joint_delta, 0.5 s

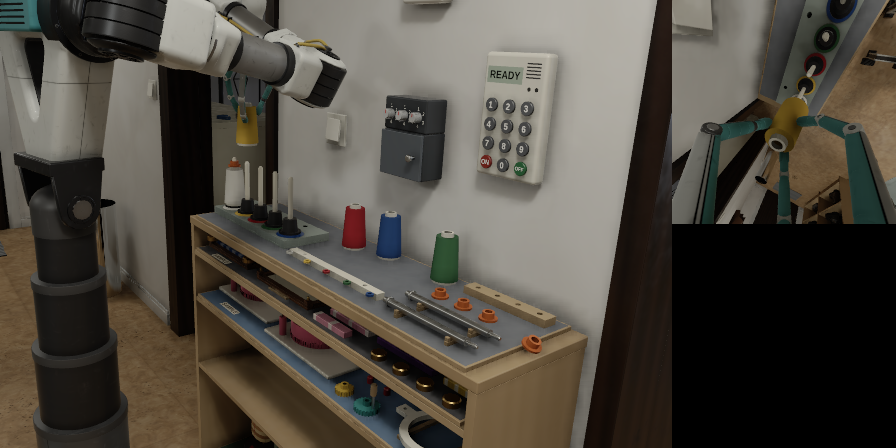R joints 75 4 -67 97 61 -93 -74, 593 207 299, 28 31 -91, -90 41 -14, 44, tips 0 -27 199, 25 14 199, -25 15 199. Torso joints 437. Base. Camera -458 -1007 477, 73 63 -28, 66 -75 3

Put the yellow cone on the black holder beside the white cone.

R476498477492470531497486t499516496i482490495m521485492 B500500500
